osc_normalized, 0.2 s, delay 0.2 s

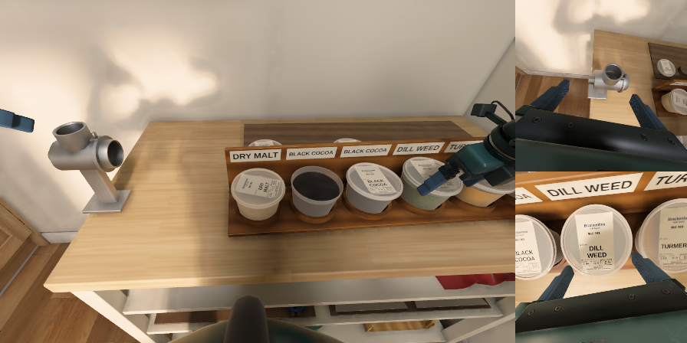R 437 -419 915, 29 4 -96, 19 -98 1, 105. L 418 382 1090, 70 -10 -71, -14 -99 0, 110. Base. Head -2 41. Camera 113 -3 1249, 75 -3 -66, -4 -100 0

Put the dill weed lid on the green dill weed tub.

[0.007, -0.002, -0.003, -0.017, 0.094, -0.001, -0.74, 0.000, 0.000, 0.000, 0.000, 0.000, 0.000, -1.00, 0.000, 0.000, 0.000, 0.000, 0.000]
